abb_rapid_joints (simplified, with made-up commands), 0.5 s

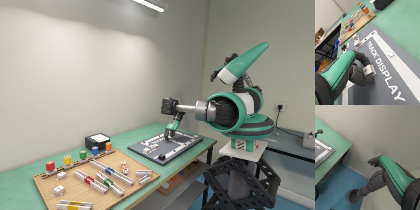R joints 131 88 -63 111 -81 112 -156, 328 -400 1267, 0 0 -100, 100 0 0, 96, tips 15 -12 123, 21 106 124, 4 106 125, -13 107 122, -28 104 102. L joints 95 12 -106 87 78 -110 166, 467 61 852, 3 0 -100, 1 -100 0, 38, tips 15 -21 124, 24 -75 125, 6 -73 125, -10 -41 64, -22 -40 58. Torso joints 238. Base. Camera -229 1015 1351, 64 -74 -21, -75 -66 3
T_ROB_R: MoveAbsJ [131.2,88.2,-63.2,110.5,-81.1,111.9,-155.9], v10, fine, tool0;
T_ROB_R: g_MoveTo 96.0;
T_ROB_R: Set_thumb [14.9,-12.0,123.1];
T_ROB_R: Set_index [21.1,105.6,124.2];
T_ROB_R: Set_middle [3.9,106.3,125.3];
T_ROB_R: Set_ring [-12.5,106.7,121.6];
T_ROB_R: Set_little [-28.1,104.4,102.2];
T_ROB_L: MoveAbsJ [95.4,11.7,-105.7,86.8,78.3,-109.7,166.5], v10, fine, tool0;
T_ROB_L: g_MoveTo 38.3;
T_ROB_L: Set_thumb [15.0,-21.0,123.9];
T_ROB_L: Set_index [23.7,-75.5,125.1];
T_ROB_L: Set_middle [6.5,-73.2,124.6];
T_ROB_L: Set_ring [-9.9,-40.7,64.0];
T_ROB_L: Set_little [-21.7,-39.9,57.7];
Set_torso [238.4];
Set_base [0.0,0.0,0.0];

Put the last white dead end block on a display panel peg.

T_ROB_R: MoveAbsJ [131.0,88.5,-63.4,110.9,-81.1,111.6,-155.9], v10, fine, tool0;
T_ROB_L: MoveAbsJ [96.9,12.0,-105.6,87.5,79.7,-110.2,166.5], v30, fine, tool0;
T_ROB_L: g_MoveTo 36.9;
T_ROB_L: Set_thumb [14.5,-20.8,124.4];
T_ROB_L: Set_index [23.5,-73.0,125.9];
T_ROB_L: Set_middle [6.5,-72.5,125.4];
T_ROB_L: Set_ring [-9.9,-40.6,64.7];
T_ROB_L: Set_little [-21.4,-39.7,58.8];
Set_torso [240.3];
Set_base [0.2,-0.1,0.0];
